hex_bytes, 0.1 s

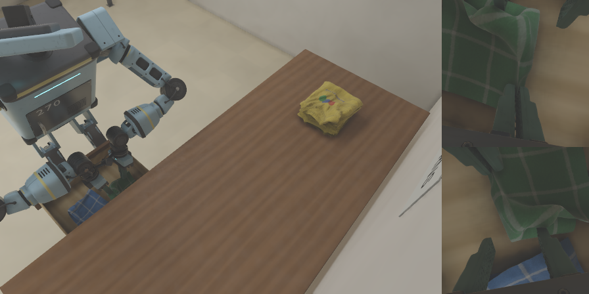R -443 1208 694, 20 98 8, 72 -9 -69, 50. L -384 1220 766, -2 96 -27, -75 16 64, 4. Base. Camera 1903, 3 79 61, 100 -4 0

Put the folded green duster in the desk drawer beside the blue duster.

8078057EF7FA81F8038A7800800800800800800FFF800800800
